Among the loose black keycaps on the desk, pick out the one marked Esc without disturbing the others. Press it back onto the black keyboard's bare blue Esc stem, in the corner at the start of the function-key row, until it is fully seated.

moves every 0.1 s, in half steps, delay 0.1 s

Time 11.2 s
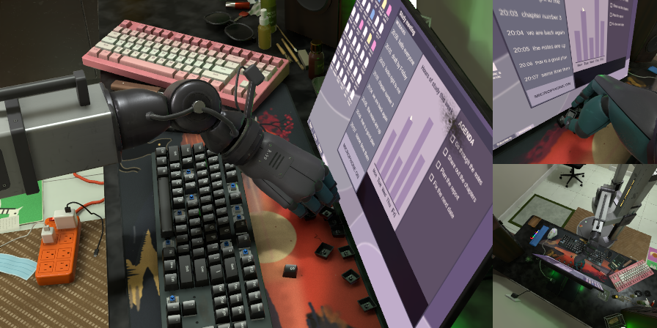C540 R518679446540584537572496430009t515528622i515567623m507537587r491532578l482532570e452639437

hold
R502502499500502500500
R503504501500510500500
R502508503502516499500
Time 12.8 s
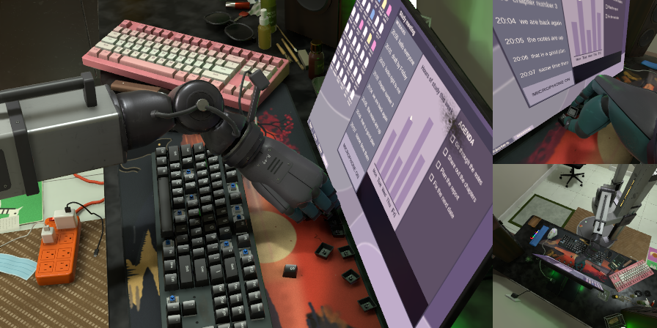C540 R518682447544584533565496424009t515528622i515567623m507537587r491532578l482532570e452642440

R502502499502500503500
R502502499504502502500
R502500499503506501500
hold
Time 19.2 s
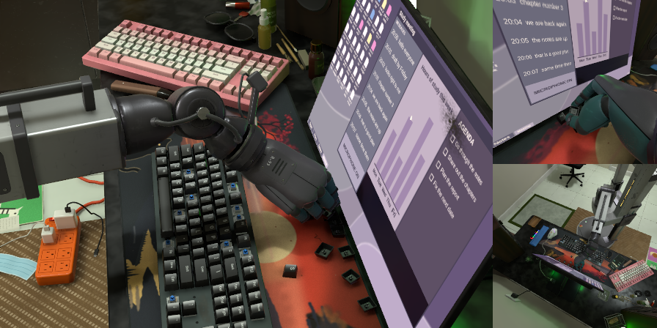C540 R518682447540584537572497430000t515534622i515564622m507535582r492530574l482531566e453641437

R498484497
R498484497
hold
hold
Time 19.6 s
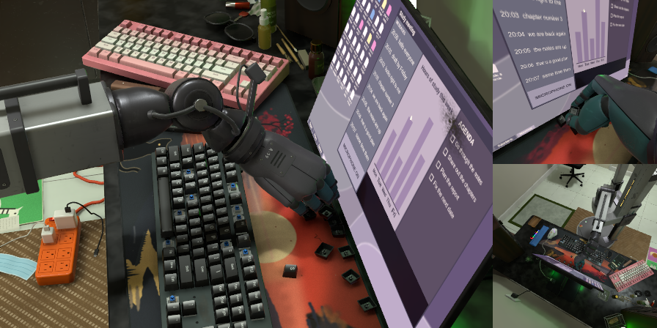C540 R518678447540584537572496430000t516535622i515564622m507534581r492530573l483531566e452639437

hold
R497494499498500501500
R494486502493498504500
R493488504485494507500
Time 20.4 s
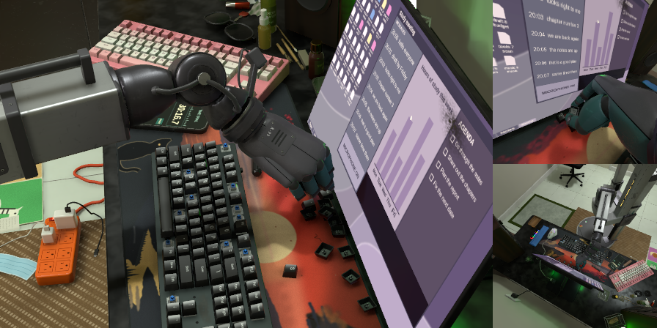C540 R516676449530592524577492436000t516535622i515564622m507534581r492530573l483531566e454634441

R495498515468486516500
R495498515468488516500
R494498516466488517500
R495500515466486517500
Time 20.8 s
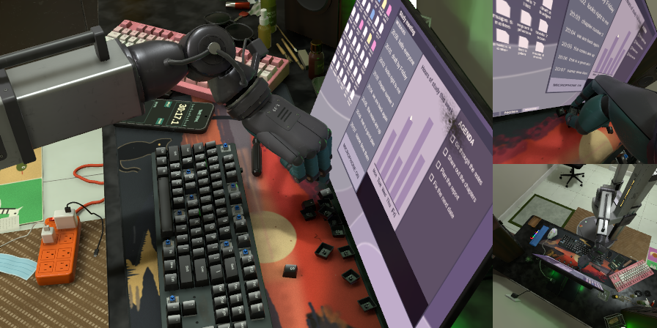C540 R514675451517598503584487447000t516535622i515564622m507534581r492530573l483531566e457631450

R495500515468486516500
R495502515468486516500
R495504518469488518500
R498510518469488518500
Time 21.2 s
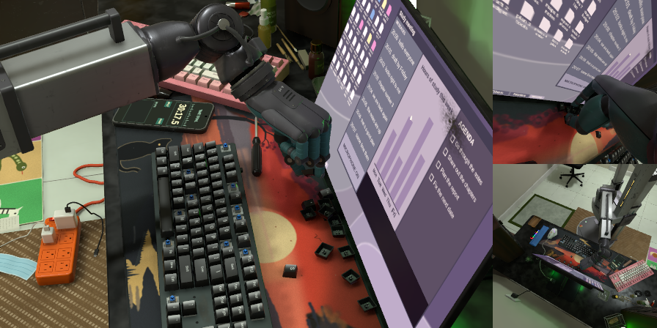C540 R513675454506598480590486459000t516535622i515564622m507534581r492530573l483531566e460630459

R498514516468488516500
R496516517468486516500
R496516517468486516500
R499518517468486516500
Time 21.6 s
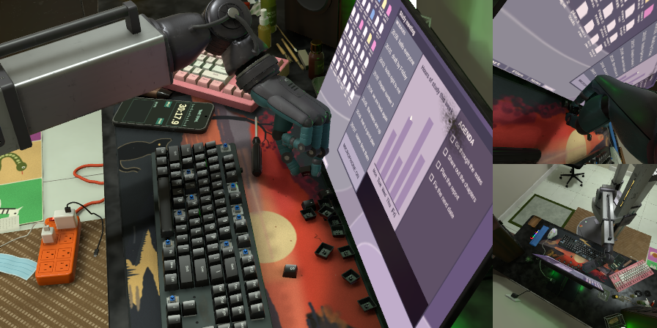C540 R512677457497591458595489471000t516535622i515564622m507534581r492530573l483531566e464633469

R498518516468488516500
R498518516468488516500
R496518517469486518500
R497518514470488517500
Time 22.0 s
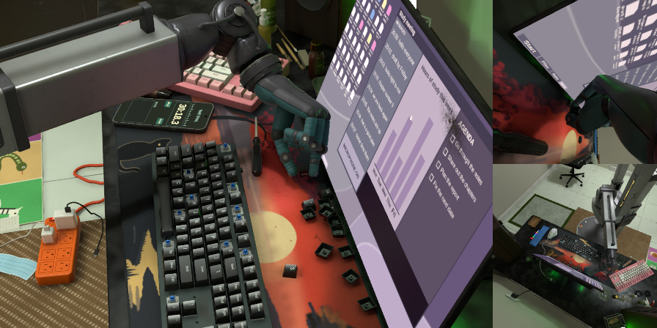C540 R511680460492577437598495482000t516535622i515564622m507534581r492530573l483531566e466639479

R498516511473490513500
R497512509479492511500
R497510507485494507500
R499506503493496504500
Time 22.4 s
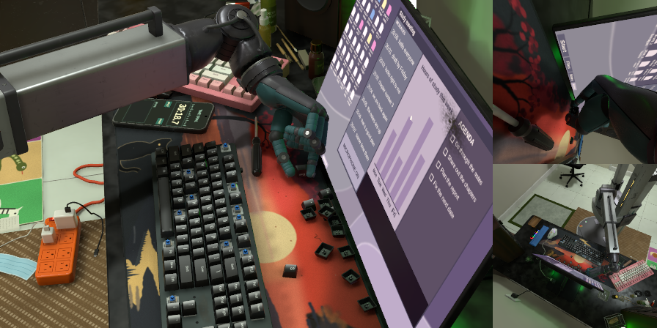C540 R510682463490564423599503489000t516535622i515564622m507534581r492530573l483531566e467645486

hold
R501502497500500500500
R501502497
hold
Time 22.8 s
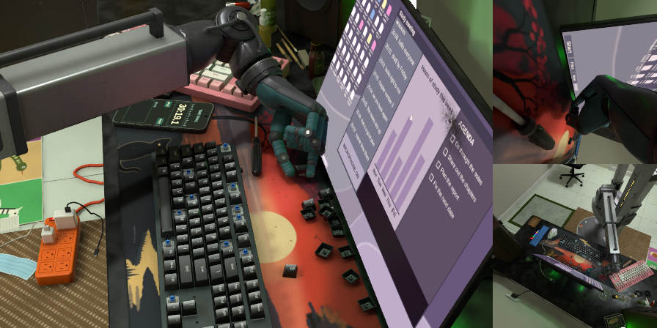C540 R510683463490562422599503490000t516535622i515564622m507534581r492530573l483531566e467646488

hold
R499504498
R499508498
R501510497
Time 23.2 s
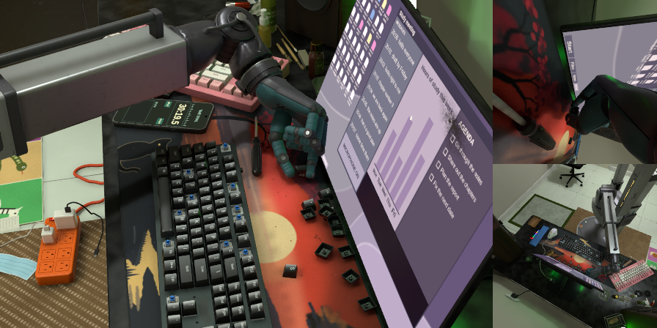C540 R510683463490562422599503490000t516535622i515564622m507534581r492530573l483531566e467646488

R502510499
R502508499
R499508498
R501508497
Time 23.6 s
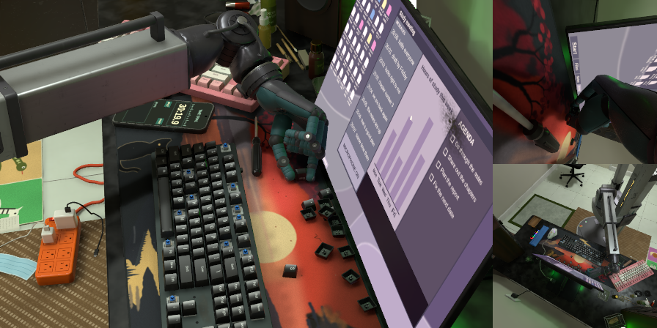C540 R510684463490562422599503490000t515535622i515564622m507534581r492530573l483531566e467647488

R501502497
R501500497
hold
hold
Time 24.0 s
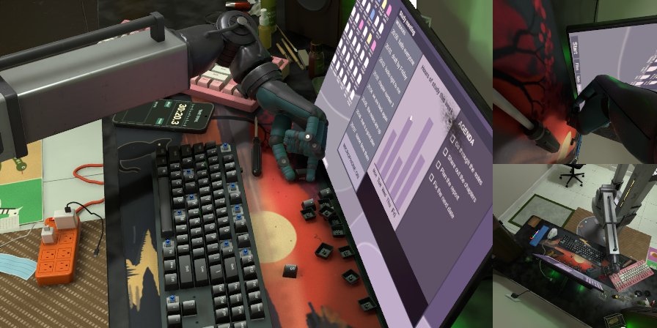C540 R510684463490562422599503490000t515535622i515564622m507534581r492530573l483531566e467648488

hold
hold
Rt500503499
Rt500501500i500499500
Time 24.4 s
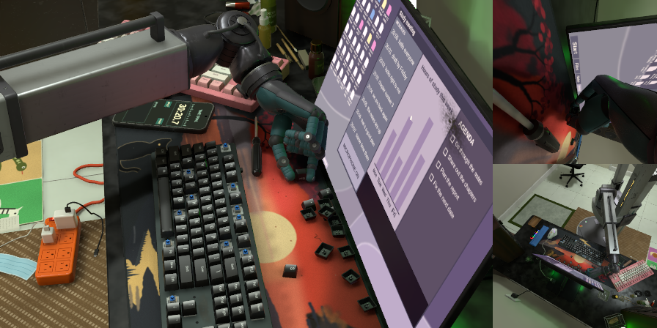C540 R510684463490562422599503490000t515535622i515564622m507534581r492530573l483531566e467648488

Rt500499500i500501500r500500501l501500500
Rr500499500l499500500
Rt500499500i500501500r500500499l500500501
Rt500499500i500501500r500500499l500501500
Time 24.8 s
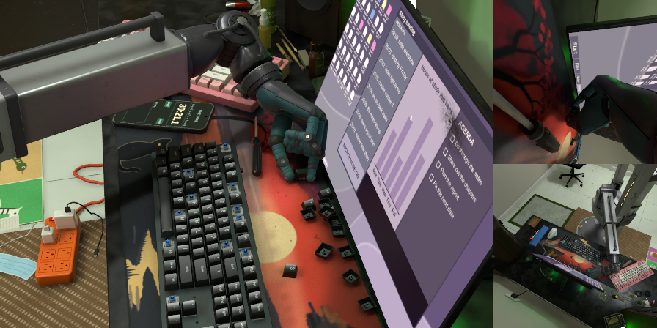C540 R510684463490562422599503490001t515533622i515565623m507534581r492530574l482531566e467648488

Rt500497500i499503500l501500500
Rt500492500i499506500m500500502r500501501l500500501
Ri500505500m500501504r500501503l500500503
Ri500502500m500501503r499501503l500501504
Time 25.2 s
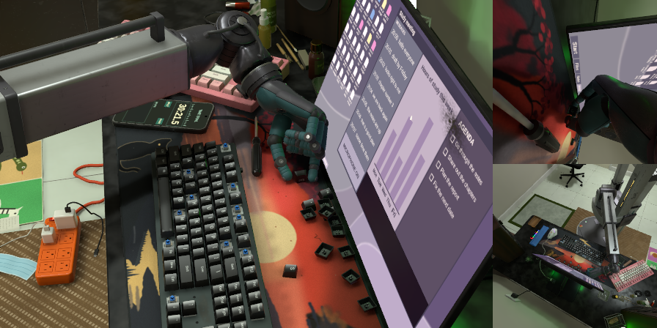C540 R510684463490562422599503490008t515529622i515569623m507534582r492530574l482531566e467648488

Rm500501503r499501503l500501502
Rm499501502l500501502
hold
hold
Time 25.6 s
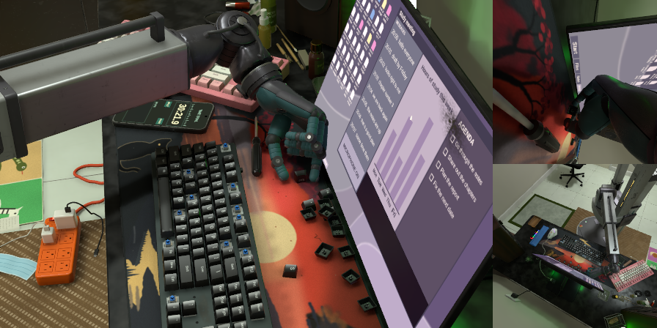C540 R510684463490562422599503490012t515525622i515570623m506536586r491531578l482532569e467648488

R501498490509494496500l500500501
R501494483519488492500t500502500i500499500m500500501
R502490477527484494500t500505500i500496500
R505490475534484497500t500505500i500496500
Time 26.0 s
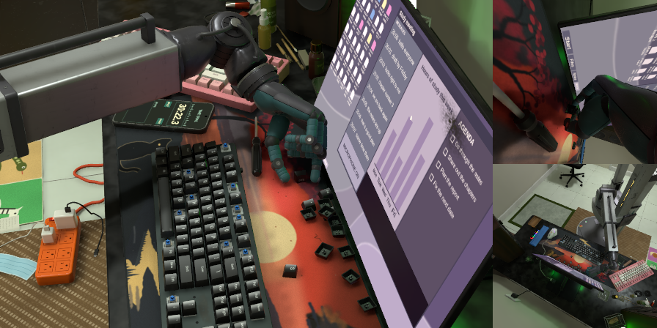C540 R511684461497569427600501496012t515526622i515569623m506536586r491532578l481532570e464645483

R511492476538486499500t500505500i500495500
R515494479536486500500t501504499
R516496485537486502500t502515495i503484497m500499497r500499497l501500498
R515498490537486502500t500501500i500499500m500501500r500499500l501500501
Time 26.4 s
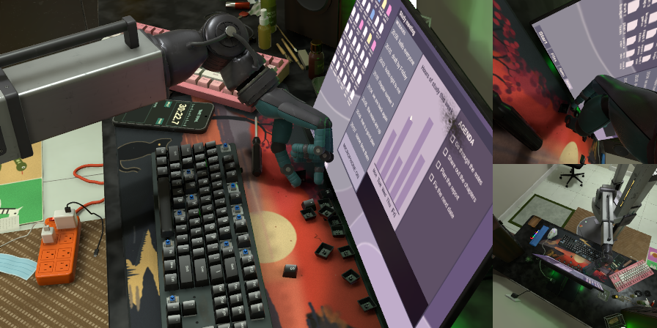C540 R513682458503585447600500507003t515532622i515564622m506536587r491532578l481532570e462638468

R513498494538486504500m500501500r501500500
R509498499535484503500r500500501
R503500505525484503500
R498500508513486501500m500500501
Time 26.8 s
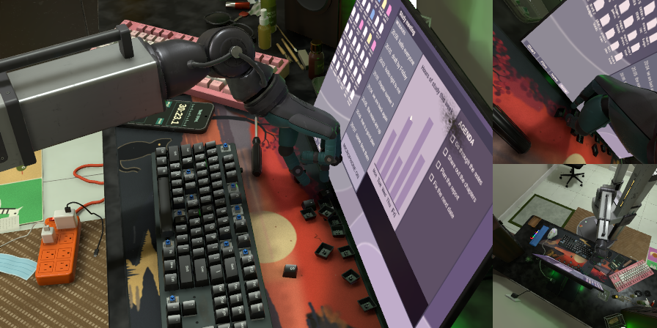C540 R516682458506595471598500518002t515533622i516563622m506536586r492531578l482532570e463634455

R498500511506490501500
R497500509501494502500
R497500509503498501500
R495498508504500502500t500498500i500501500
